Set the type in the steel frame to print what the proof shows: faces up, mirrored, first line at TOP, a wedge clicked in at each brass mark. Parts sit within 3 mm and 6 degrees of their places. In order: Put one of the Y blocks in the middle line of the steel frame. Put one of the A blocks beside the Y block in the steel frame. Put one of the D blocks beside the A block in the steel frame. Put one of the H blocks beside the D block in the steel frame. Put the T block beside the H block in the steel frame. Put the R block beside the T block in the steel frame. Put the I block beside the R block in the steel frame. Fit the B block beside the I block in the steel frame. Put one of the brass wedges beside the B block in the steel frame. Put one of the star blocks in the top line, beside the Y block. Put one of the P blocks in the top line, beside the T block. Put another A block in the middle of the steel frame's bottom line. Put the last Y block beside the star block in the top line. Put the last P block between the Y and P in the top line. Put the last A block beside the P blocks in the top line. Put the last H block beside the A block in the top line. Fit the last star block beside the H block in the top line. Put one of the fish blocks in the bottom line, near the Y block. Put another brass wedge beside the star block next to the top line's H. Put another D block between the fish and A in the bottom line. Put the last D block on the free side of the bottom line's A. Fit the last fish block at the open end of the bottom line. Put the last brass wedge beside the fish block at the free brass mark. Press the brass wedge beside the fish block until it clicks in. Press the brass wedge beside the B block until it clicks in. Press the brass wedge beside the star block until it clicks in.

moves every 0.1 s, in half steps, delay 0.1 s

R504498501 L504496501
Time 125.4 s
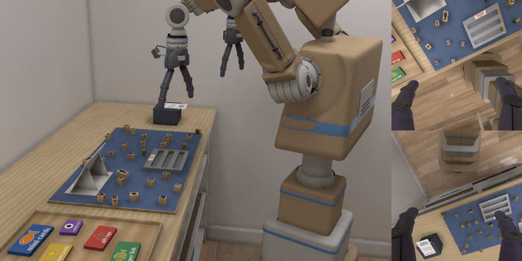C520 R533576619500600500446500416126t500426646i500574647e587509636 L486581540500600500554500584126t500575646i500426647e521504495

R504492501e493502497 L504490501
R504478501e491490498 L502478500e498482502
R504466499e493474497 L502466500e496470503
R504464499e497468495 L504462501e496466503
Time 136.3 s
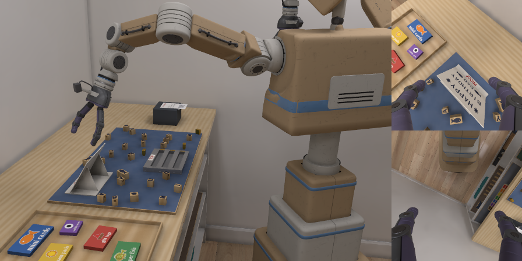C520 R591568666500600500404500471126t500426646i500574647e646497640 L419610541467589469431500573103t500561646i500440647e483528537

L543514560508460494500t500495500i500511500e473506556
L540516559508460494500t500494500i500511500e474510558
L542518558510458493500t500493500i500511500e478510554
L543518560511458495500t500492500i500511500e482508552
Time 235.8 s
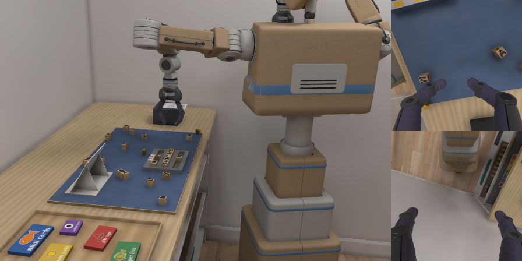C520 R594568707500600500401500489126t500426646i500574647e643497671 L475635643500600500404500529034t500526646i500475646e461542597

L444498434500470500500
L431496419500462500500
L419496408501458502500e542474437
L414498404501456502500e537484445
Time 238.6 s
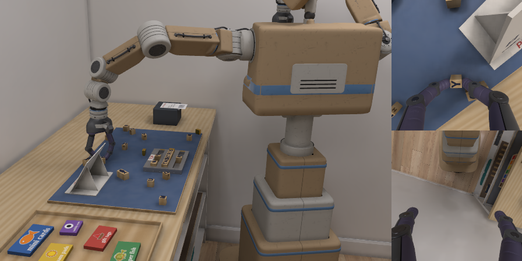C520 R594568707500600500401500489126t500426646i500574647e643497671 L420646582500600499424499435017t500516646i500482647e468544582

L512468499500490500500t500492497i500513495
L521464502500476500500t500491497
L538468505500454500500
L552476508500434500500
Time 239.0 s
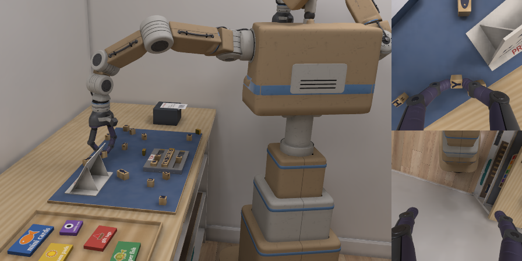C520 R594568707501600500401500489126t500426646i500574647e643497671 L425639583499600499443499418015t500515646i500484646e472540577

L562484506500418500500t500492497e540508448
L572488501502404499500
L575494496502400499500
L575498492502400499500e545506459
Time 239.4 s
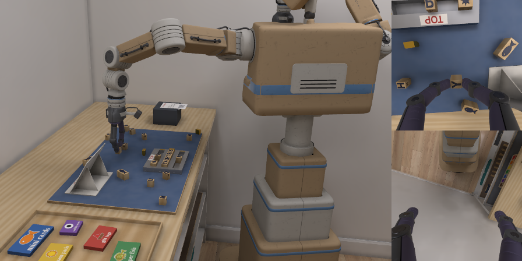C520 R594568706500600500401500489126t500426646i500574647e643497671 L440637583499600499512499401015t500515646i500484646e482542564

L572500489502400499500e545502464
L571502487502402499500e541484474
L573504486502400499500e523428506
L571502487502402499500e504398534
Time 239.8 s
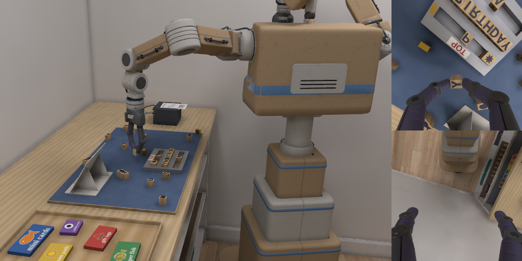C520 R594568706500600500401500489126t500426646i500574647e643497671 L456639580500600499577499436015t500515646i500484646e491534560

L567498488502410499500e496408544
L555498488502424499500e497440534
L540498492502446499500e496466522
L527498493502466499500e497482514
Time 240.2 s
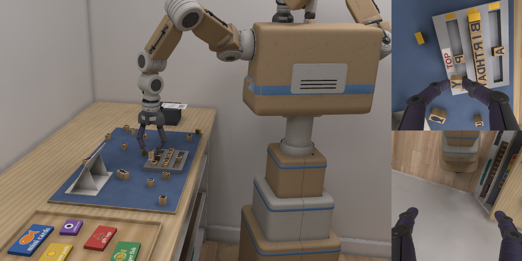C520 R594568707500600500401500489126t500426646i500574647e643497671 L466639579501600499598499478015t500515646i500484646e491520567

L514498495503484501500e499494506
Le501498502
L502496499500500500500
hold
